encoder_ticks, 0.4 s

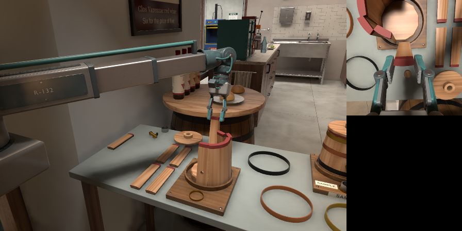R joints 37 93 171 171 -11 -108 141, 614 -484 218, -32 1 -95, 1 100 0, 35. Torso joints 702. Base. Camera -225 -718 557, 84 42 -36, 44 -90 -2
2473,3106,171,171,1919,822,3653,35,702,0,0,2048

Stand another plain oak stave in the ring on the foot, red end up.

2479,3098,171,171,1917,831,3647,26,702,0,0,2048
